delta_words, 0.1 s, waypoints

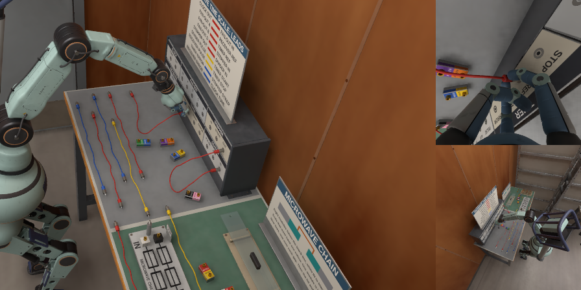R 58 1315 1568, 43 88 18, 82 -47 33, 17, tips 0 28 101, 11 1 142, -11 1 142. Base. Camera 1418, 11 68 72, 99 -16 0

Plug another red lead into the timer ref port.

R right 7 away 3 tipaway 0 close 3t500500500i481499489m520498489 B500500500
